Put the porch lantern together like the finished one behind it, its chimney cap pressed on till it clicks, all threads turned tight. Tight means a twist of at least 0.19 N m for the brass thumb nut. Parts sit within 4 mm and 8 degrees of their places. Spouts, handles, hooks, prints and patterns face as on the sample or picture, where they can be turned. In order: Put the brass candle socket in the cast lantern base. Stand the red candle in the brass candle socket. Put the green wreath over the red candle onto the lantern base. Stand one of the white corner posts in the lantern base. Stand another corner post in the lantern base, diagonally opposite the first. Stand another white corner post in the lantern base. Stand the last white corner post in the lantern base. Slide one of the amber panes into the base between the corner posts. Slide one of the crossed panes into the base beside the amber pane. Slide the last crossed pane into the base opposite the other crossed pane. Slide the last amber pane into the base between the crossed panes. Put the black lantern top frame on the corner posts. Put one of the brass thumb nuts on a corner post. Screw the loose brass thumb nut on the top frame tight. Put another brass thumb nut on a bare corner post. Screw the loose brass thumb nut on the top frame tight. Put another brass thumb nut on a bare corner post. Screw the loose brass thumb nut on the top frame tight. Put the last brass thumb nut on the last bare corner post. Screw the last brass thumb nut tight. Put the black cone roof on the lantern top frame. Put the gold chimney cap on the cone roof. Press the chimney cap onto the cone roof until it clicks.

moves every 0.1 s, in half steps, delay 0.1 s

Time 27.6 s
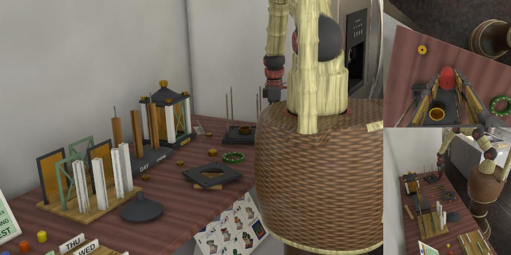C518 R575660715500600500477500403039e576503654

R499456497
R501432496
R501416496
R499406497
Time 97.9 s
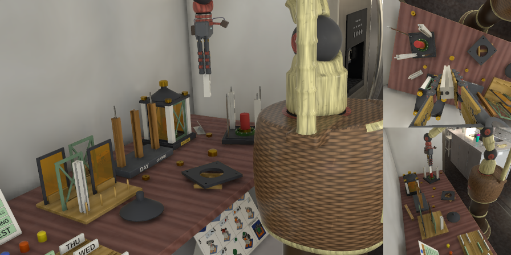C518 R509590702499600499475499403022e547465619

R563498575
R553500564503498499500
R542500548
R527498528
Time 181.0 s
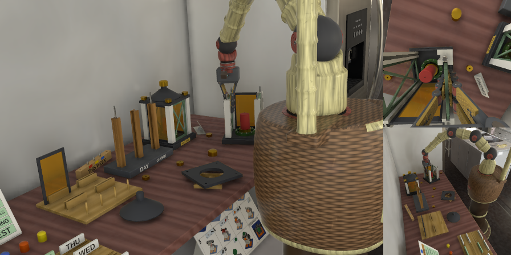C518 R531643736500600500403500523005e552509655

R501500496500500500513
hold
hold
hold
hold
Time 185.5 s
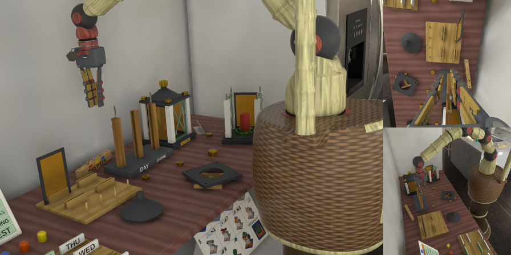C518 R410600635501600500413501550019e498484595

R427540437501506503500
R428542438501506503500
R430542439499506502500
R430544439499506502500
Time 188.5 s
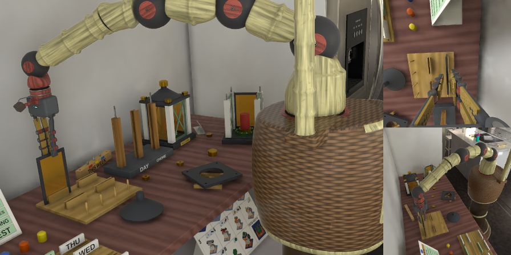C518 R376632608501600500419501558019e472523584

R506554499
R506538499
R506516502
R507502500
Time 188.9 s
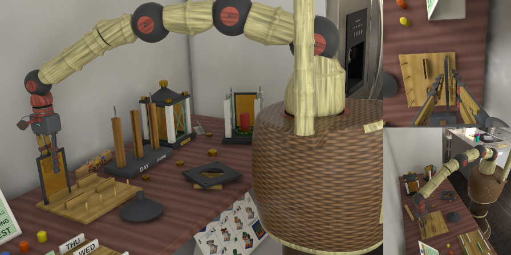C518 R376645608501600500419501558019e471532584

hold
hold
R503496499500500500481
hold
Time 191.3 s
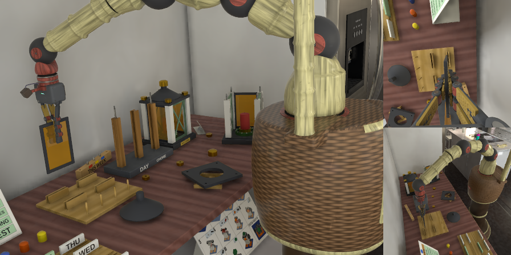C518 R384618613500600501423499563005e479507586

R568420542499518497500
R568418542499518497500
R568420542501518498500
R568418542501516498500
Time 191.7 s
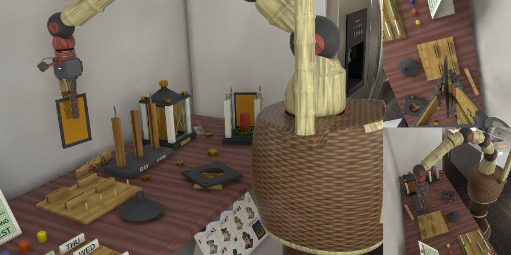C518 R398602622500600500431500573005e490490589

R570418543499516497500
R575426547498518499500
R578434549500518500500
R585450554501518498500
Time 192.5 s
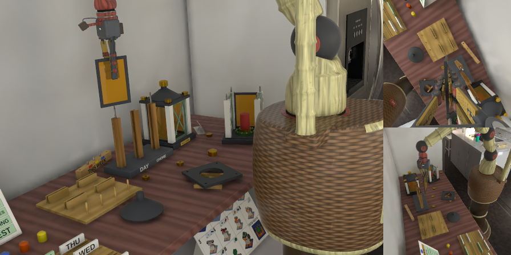C518 R430578643500600500452500588005e516467594

R594500560501518498500
R594502558501516498500
R595506556501516498500
R594508558501516498500
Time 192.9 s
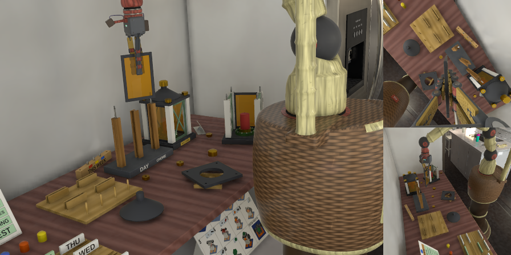C518 R450579656500600500464500593005e526462598

R594510560500518500500
R594512560500518500500
R594512558501516498500
R592510556501516498500
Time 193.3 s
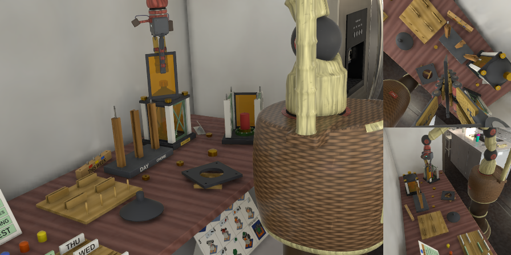C518 R470582669500600499477501597005e535461602

R592510556501516498500
R592510556501516498500
R592510556501518498500
R592512556501518498500
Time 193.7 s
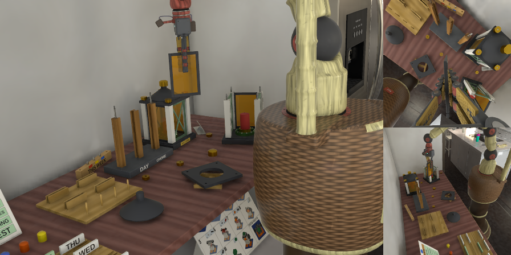C518 R490585682500600500489500599005e542461608

R592512556501516498500
R592512556501516498500
R591510555501516498500
R591510555503516499500
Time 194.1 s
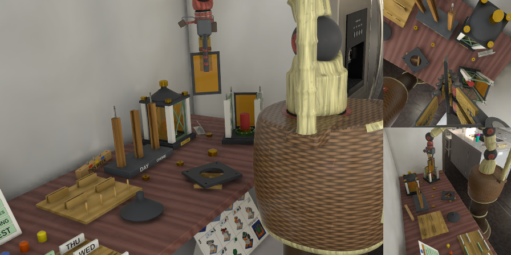C518 R510588695500600499502501600005e549462614

R589510554503518499500
R587510553500518500500
R582508550501516498500
R571508542501512498500
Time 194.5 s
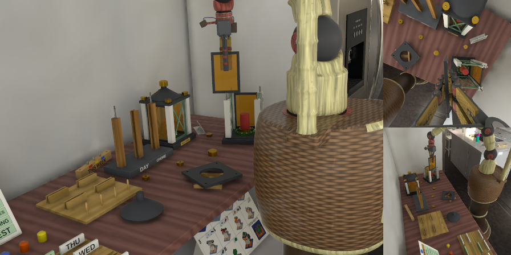C518 R529591707500600499515501599005e557466622

R554504530501510498500
R534500518
R516496509503502499500
R507496500
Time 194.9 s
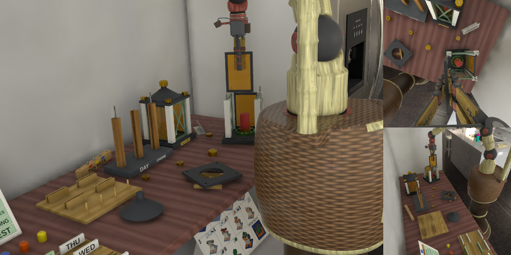C518 R541593715500600499522501598005e561469627

hold
hold
hold
hold
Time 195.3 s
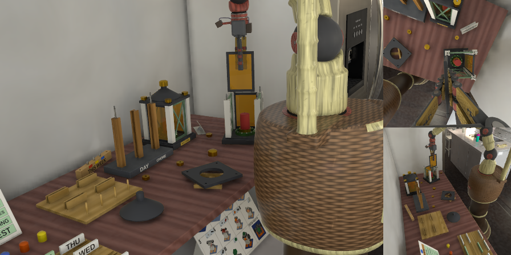C518 R542593716500600500522500597005e562469627

hold
R499496494
R496496492
hold
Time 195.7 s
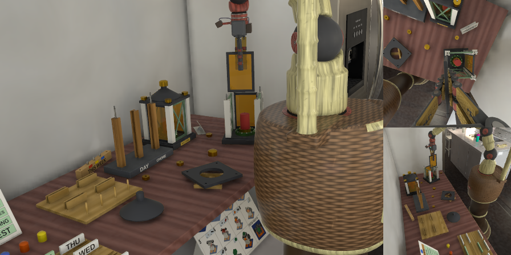C518 R542594716500600500522500597005e562469627

hold
R499496497
hold
hold
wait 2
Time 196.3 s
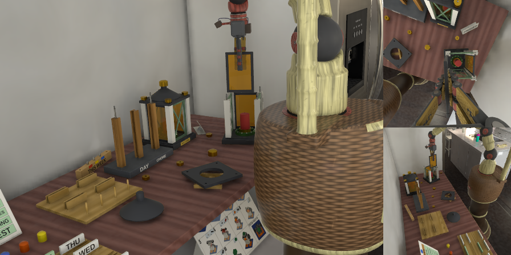C518 R542594716500600500522500597005e561469627

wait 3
R503498499
R506502502
R508510503498500499500
R506516502
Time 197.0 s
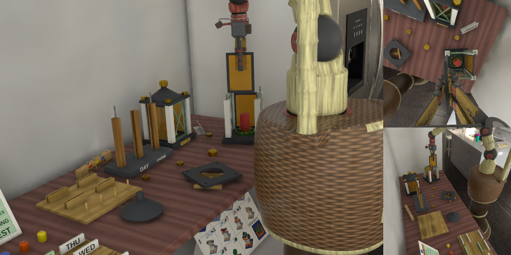C518 R542595716500600500522500597005e561469628

R503518499
R499516497
R499514494
R501512496
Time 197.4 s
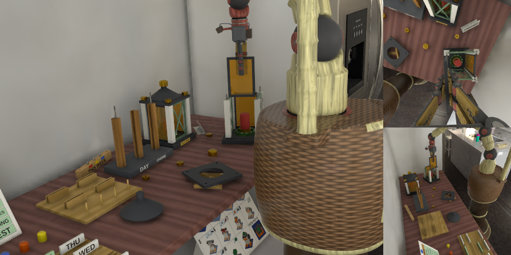C518 R543599717501600499522501597005e561471630

R499508497
R501504498
R499502497
R501502496
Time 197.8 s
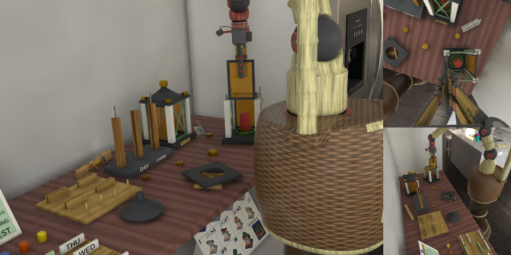C518 R543602717501600499522501597005e561473632

R501500496
hold
hold
R501512496
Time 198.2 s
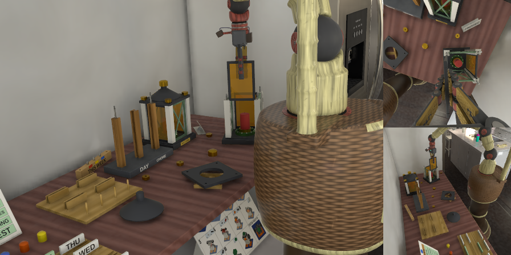C518 R543603717501600499522501597005e561473632

R501530496
R499550497
R500560500
R502570497
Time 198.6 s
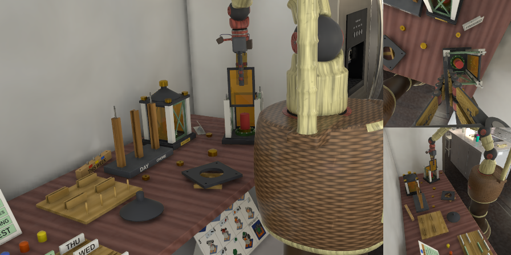C518 R543611717501600499522501597005e560477635

R502574497
R501576496
R501574496
R501568496
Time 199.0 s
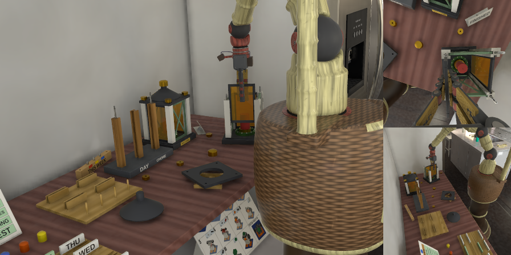C518 R543629717501600498522501597005e559486641

R501558496
R499540497
R501524496
R499514497
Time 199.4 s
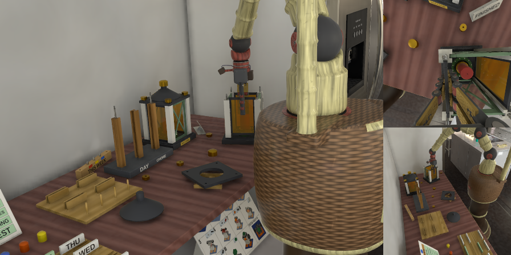C518 R543641717501600499522501597005e558494646

R501514496
hold
hold
R501500496500500500513
hold
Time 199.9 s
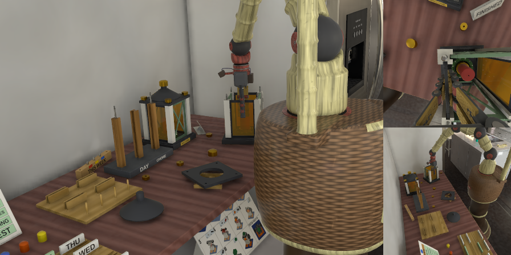C518 R543643717501600499522501597005e558496647

hold
hold
hold
hold
hold
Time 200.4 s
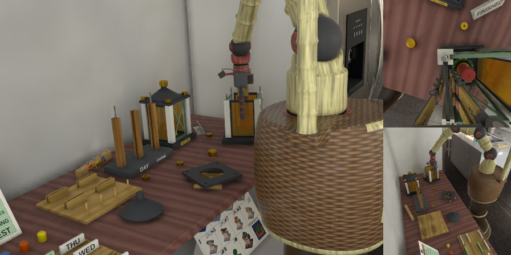C518 R543644717501600499522501597019e558496647

hold
hold
R501478498500500500536
R501458498
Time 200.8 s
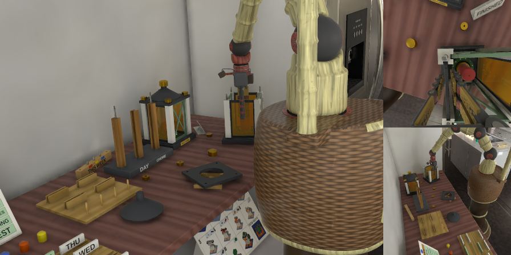C518 R543643716501600499522501597019e558496647

R499432497
R502418494
R499408497
R499410494500500500500
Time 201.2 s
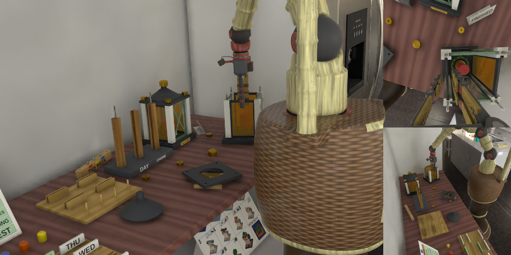C518 R543629717501600499522501597030e559488642

R492410487500498500500
R483416471500494500500
R467444443500486500500
R453478417498480499500
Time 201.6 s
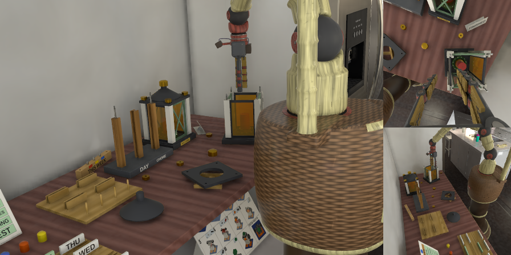C518 R540611713500600500519500598055e559476634

R447508408498476499500
R447526412500476500500
R450542414499476502500
R455550418499476502500
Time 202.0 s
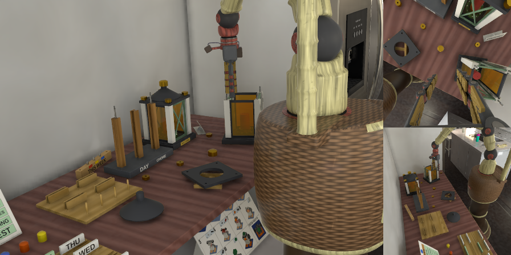C518 R529614694501600501502499600055e554470624

R455554420499478502500
R454556422499478502500
R455558420499476502500
R455558420500476500500
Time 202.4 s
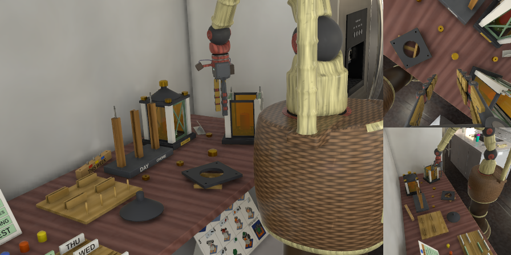C518 R519627677501600500484500599055e547472620

R454556422500478500500
R455558420499478502500
R454558422499476502500e447530500
R456556423499476502500e445534496
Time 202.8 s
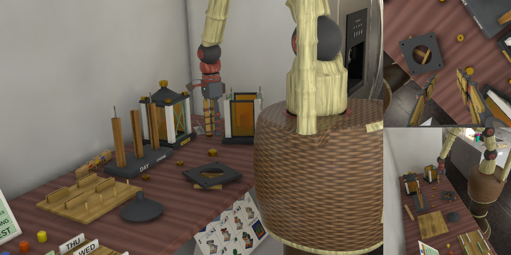C518 R509640660501600500467501594055e538478618

R458554427501478503500e447536492
R462550432501482503500e451538490
R471534451501486503500e460528492
R482522466499490502500
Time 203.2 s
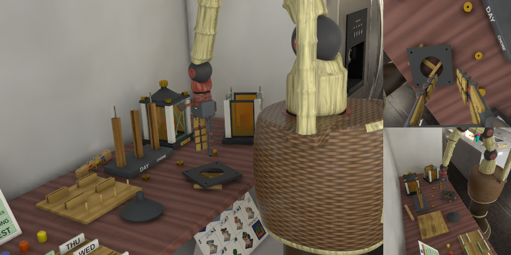C518 R500652645501600500453500588055e527484616

R491508484
R501502496
hold
R503496499500500500500
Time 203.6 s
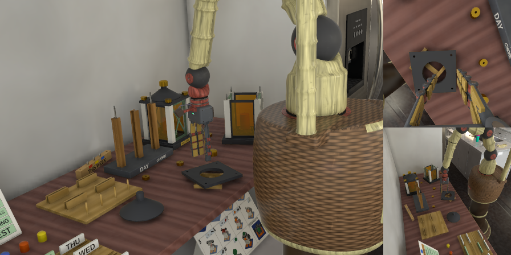C518 R498655642500600500450500586055e524486615

hold
hold
R503498499
hold
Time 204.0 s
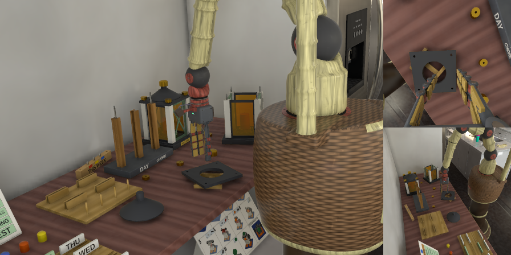C518 R498654642501600500450500586055e524486615

R503498502
R505498503
hold
hold
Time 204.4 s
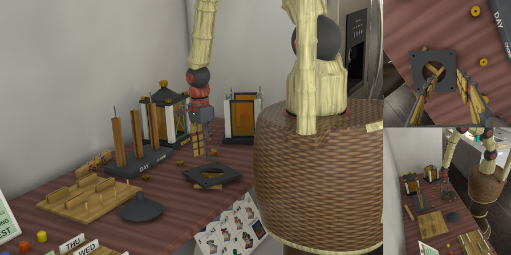C518 R499655643501600500450500586055e524487615

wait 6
R501496498
hold
hold
hold
R498512506
R495526514
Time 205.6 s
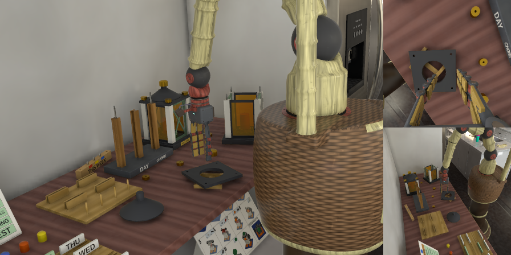C518 R499654642501600500450500586055e524487615

R496540517
R496546512
R501540503
R502526501
